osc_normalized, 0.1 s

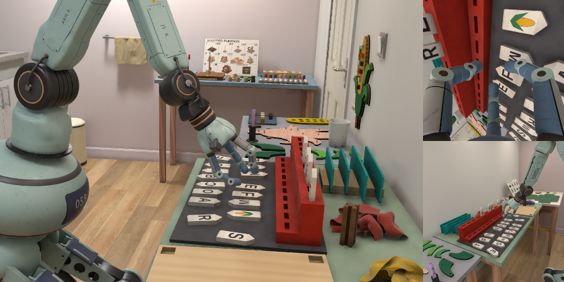R 475 -72 828, 61 9 -79, -74 43 -52, 39, tips 0 -27 147, 24 14 147, -24 14 147. Base. Camera 527 -1133 1204, -12 95 -27, 99 13 2

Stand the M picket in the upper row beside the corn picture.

[-0.009, -0.004, -0.047, -0.132, 0.034, 0.132, 0.45, 0.000, 0.000, 0.000, 0.000, 0.000, 0.000, 0.000, 0.000, 0.000, 0.000, 0.000, 0.000]
